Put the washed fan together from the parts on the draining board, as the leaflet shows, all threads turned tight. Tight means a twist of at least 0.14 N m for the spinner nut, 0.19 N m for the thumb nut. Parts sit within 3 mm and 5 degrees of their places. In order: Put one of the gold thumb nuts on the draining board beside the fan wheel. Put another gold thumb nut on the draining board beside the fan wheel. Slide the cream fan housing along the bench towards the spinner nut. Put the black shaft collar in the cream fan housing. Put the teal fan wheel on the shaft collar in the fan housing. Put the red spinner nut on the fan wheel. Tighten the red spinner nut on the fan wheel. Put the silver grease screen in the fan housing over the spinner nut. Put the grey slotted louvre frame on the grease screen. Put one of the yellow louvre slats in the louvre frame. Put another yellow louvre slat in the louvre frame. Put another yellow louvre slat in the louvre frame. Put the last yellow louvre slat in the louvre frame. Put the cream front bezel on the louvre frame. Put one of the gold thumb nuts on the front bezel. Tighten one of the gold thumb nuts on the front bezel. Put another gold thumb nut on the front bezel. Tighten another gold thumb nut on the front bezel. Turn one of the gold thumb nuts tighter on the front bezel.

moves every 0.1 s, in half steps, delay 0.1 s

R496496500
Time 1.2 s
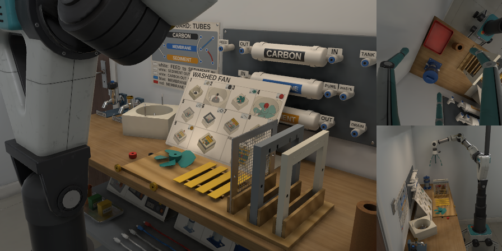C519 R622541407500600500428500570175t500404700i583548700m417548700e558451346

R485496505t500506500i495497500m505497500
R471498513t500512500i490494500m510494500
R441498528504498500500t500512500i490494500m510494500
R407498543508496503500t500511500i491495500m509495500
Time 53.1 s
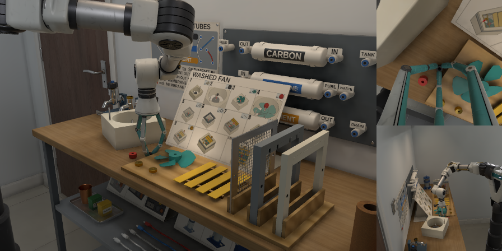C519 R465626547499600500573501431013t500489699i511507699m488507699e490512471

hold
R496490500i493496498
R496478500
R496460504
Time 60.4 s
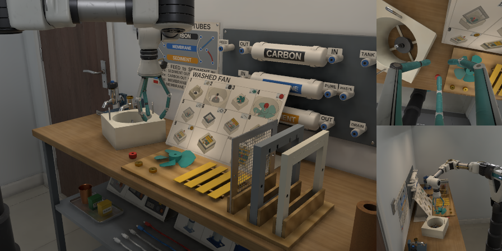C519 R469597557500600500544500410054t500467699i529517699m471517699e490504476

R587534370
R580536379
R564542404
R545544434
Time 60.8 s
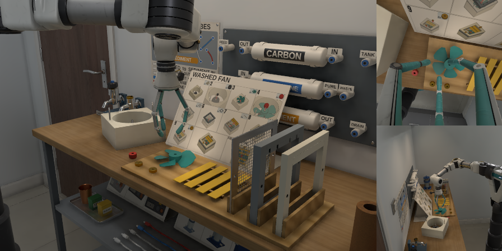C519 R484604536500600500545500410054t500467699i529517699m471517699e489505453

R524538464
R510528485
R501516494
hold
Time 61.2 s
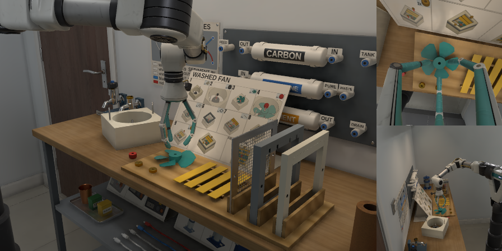C519 R489610529500600500545500410054t500467699i529517699m471517699e487506446

R496500500
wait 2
R496504500
R496514500
R496526500
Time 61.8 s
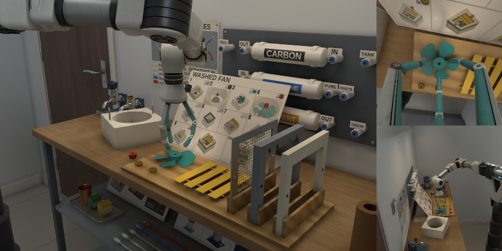C519 R489611529500600500544500410054t500467699i529517699m471517699e487506446

R498532500
R498534500
R498530500
R496522500
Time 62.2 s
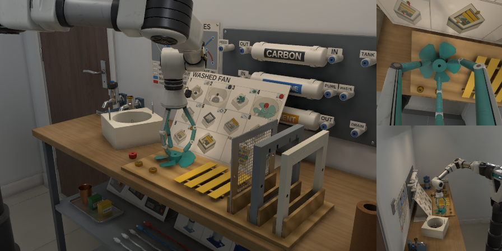C519 R489616530500600500544500410054t500467699i529517699m471517699e488507448

R496514498e501500506
R498506498e502494504
R498502500e500498502
Re500500498
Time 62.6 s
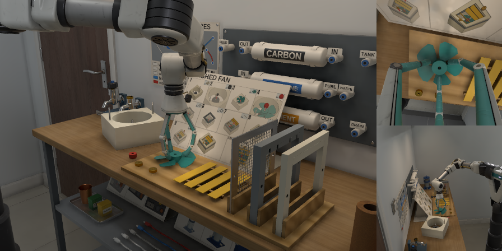C519 R489620529500600500545500410054t500467699i529517699m471517699e488508450

Rt500502500i498499500m502499500
Rt500504500i496498500m504497500
Ri496498500
Rt500504500i496498500m504498500
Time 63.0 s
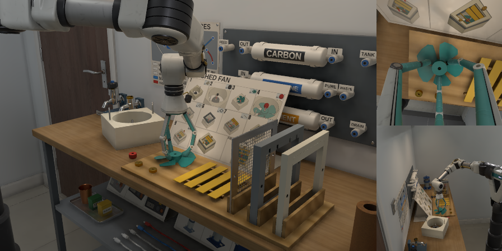C519 R489620530500600500545500410052t500467699i528516699m472516699e488508450

Rt500504500i496498500m504498500
Ri496498500m504498500
Rt500504501i499500500m499500500
Rt500504501i501500500m499500500
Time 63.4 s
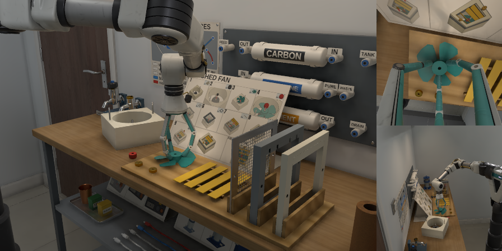C519 R489620530500600500544500410042t500473699i524514700m476514700e488507450

Rt500505500
Rt500504498i492495498m508496498
Rt500511496i481489494m518490494
Rt500518494i472484490m527485490
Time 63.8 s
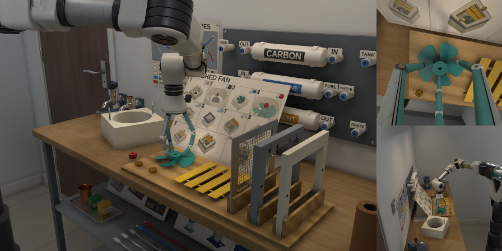C519 R489620530500600500545500410042t500475700i525514700m475514700e488507450

Rt500519494i472485489m528485490
Ri472486490
hold
hold
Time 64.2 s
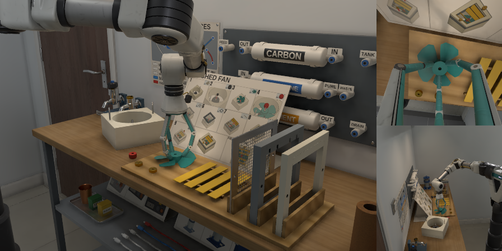C519 R489620530500600500545500410037t500477698i522513699m477513699e488508450

R496490498
R496480500
R494462503
R487448511
R473436530
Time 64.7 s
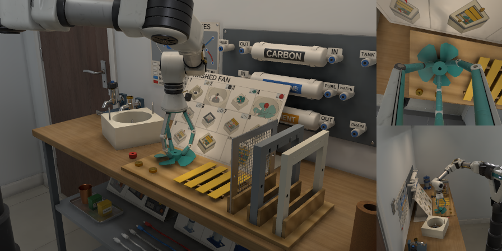C519 R489618530500600500545500410037t500477698i522513699m477513699e488507449

R457428548
R441426569i472486490m529487490
R432426580
R425430589
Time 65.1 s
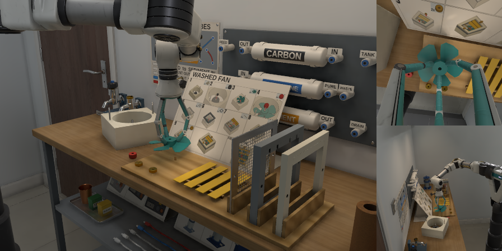C519 R484609535500600500544500410037t500477698i522513699m477513699e489506452

R423434593e509480591
R422440597
R424444599
R424452601
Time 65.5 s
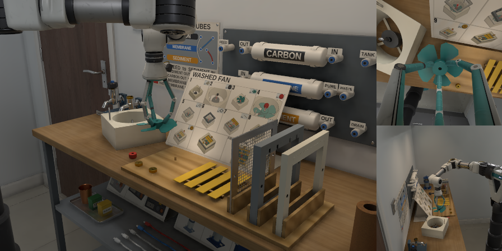C519 R471596552500600500545500410037t500477698i522513699m477513699e490503468

R422460603
R421468607t500517495i472487490
R421474609
R423482609
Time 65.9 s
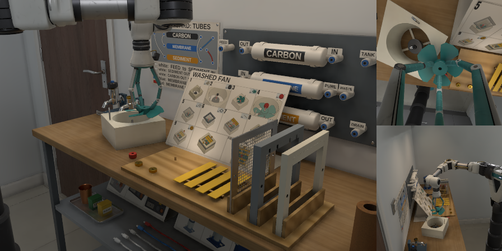C519 R459590570500600500544500410037t500477698i522513699m477513699e488501488

R428490604e463498609
R440510585e465502589
R456528564i471487489m529488490
R474550536
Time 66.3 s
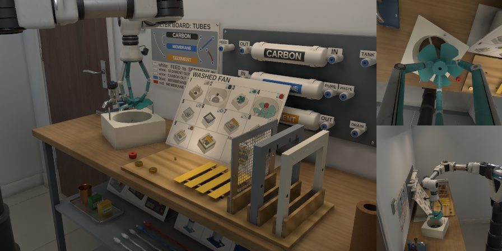C519 R447588587500600499545499410037t500477698i522513699m477513699e482501508

R487564515
R494564503
R496554500
R496536500
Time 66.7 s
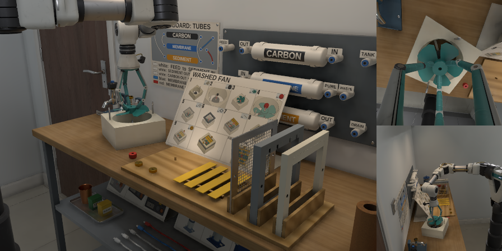C519 R444598592500600499544499410037t500477698i522513699m477514699e479505513

R498522498t500516496i471488490
hold
R498502498
hold
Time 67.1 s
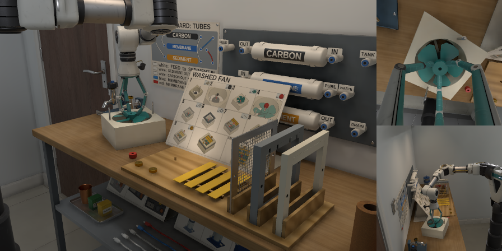C519 R444603592500600500545500410037t500478698i522514699m477514699e479507514

hold
R498498500
R498500500
R500500498
R500500498
Rm530489490
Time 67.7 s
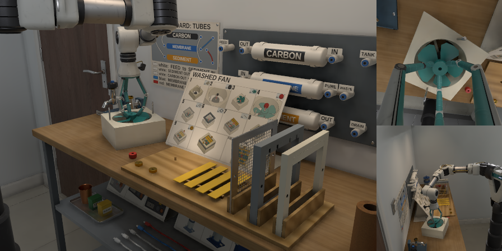C519 R444604592500600500545500410037t500478698i522514699m477514699e479508514

hold
hold
R496500500
R496502500
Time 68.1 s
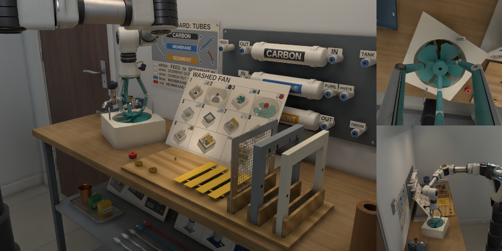C519 R444604592500600500545500410037t500478698i522514699m477515699e479508514

R496508500
R496514500
R496522498t500515496i470488489
R496528498
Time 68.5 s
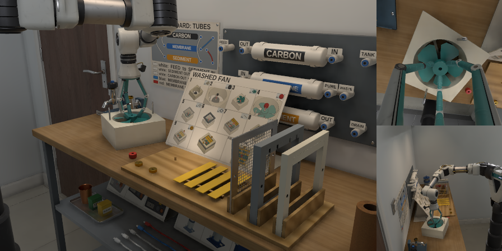C519 R444605592500600500544500410037t500478698i522514699m477515699e479508514

R498530498
R498532498
R498524500
R496514498
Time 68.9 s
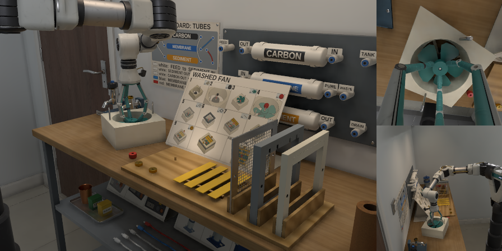C519 R444611592500600500545500410037t500478698i522514699m477515699e478511514

hold
hold
hold
hold
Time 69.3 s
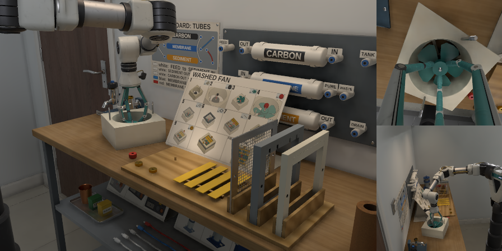C519 R444613592500600500545500410038t500478698i522514699m477515699e478512515

Rt500511497i477491493m523491493
Rt500504499i492497498m508497498
R498496500t500499500i501500500m499500500
Rt500499500i501500500m499501500
R498496500t500498500i501501500m499501500
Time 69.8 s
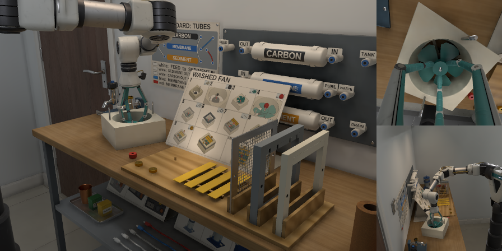C519 R444613592500600500545500410040t500477698i524515699m476515699e478512515

Rt500498500i501501500m499501500
Rt500493500i504503500m495503500
Rt500493501i504502500m495502500
Ri503501500m497501500
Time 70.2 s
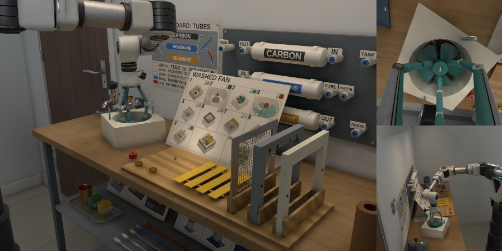C519 R444612592500600500545500410050t500471699i527517700m472517699e478512515

Rt500497501m500499500
Ri500499500
hold
R496496498
hold
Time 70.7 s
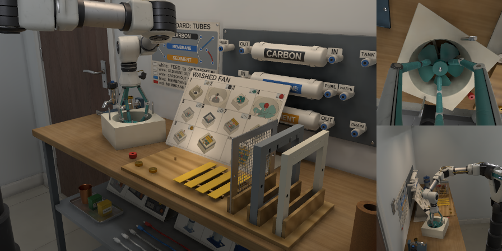C519 R444612592500600500545500410054t500467700i529517700m471517699e478512515

hold
R498496500
hold
hold
hold
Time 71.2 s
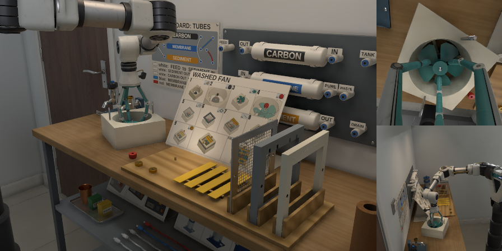C519 R444612592500600500544500410054t500467700i529517700m471517699e478512515

R496486498t500505500i496497500m504498500
R496470498
R498442498t500506500i496498500m504498500
R498420498t500502500m501499500
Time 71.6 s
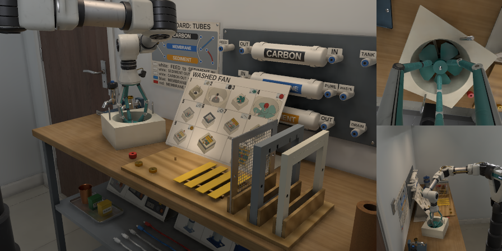C519 R444610592500600500544500410045t500471700i525514699m474515699e478511514

R499406494500496500500t500507498i491495498m508495498
R497406488500490500500t500503500i498499500m501499500
R497426470500476500500t500507500i495497500m505497500
R501452448498460500500t500510501i493496501m507496501
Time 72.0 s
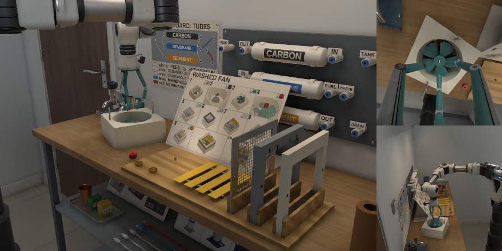C519 R444595591500600500548500412034t500477699i520512699m479512699e480505512

R501478426498444500500t500505500i491495500m509495500e526484440
R500498412498434500500t500505500i496498500m503498500e529492426
R499510405500426500500i498498500m504498500e528496422
R497518403500424500500t500506498i494496498m506496498
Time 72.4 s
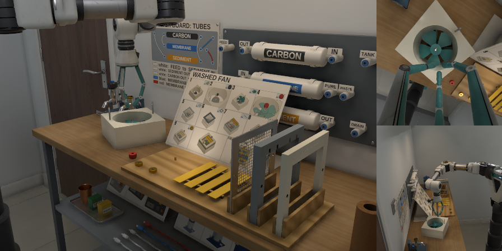C519 R445592579500600500573500431017t500486699i512507699m486508699e484502503

R497520405500424500500t500501500i499499500m501499500
R495524407498424500500t500503499i497499499m503498499
R496528413498424498500t500508497i490495496m510495496
R496530417498424498500t500499501i502501501m500500501
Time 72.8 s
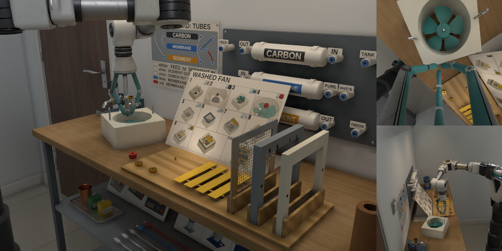C519 R445596563500600501595500470008t500490698i509505698m490505698e488503490

R498534421500424498500
R499538424500424500500
R501544426498424500500i502501501
R503548428498424500500t500499500m499501500e504506438
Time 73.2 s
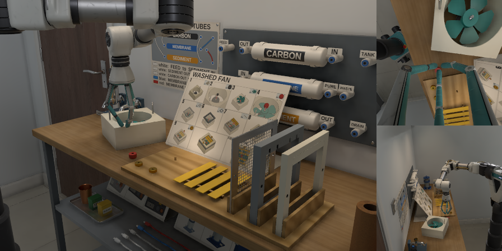C519 R445602550501600501599499514012t500488700i511506699m490506699e490505479

R503552432498426500500
R500554438498432502500
R499556450498448502500
R497554464500464500500
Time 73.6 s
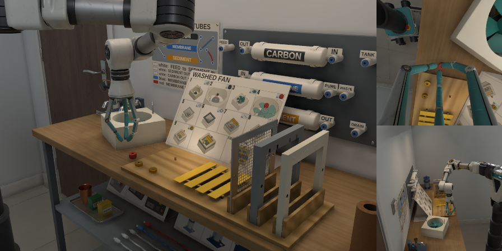C519 R446611539500600500585499553013t500487700i511506700m489507699e490506470

R498544482500480500500
R497532492
R498518498
hold
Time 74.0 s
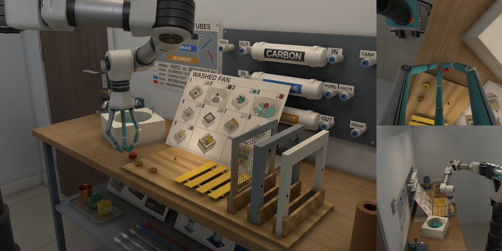C519 R446618536500600500578500563013t500487700i511506700m489507699e490509468

hold
hold
R498508500
R498520500
R498528500
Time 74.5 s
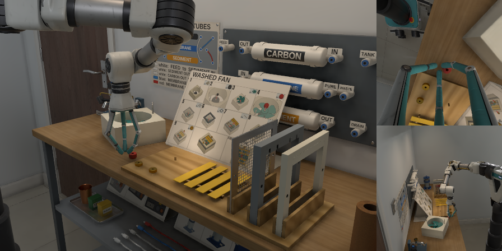C519 R446620536500600500578500563013t500487700i511506700m489507699e490509468

R500528502
R502518502
R504506504
R505494507
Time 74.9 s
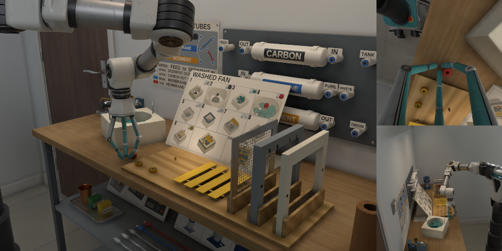C519 R446624536500600500578500563013t500487700i511506700m489507699e490511470

R505488507
R505484507
R505484507
R505486507
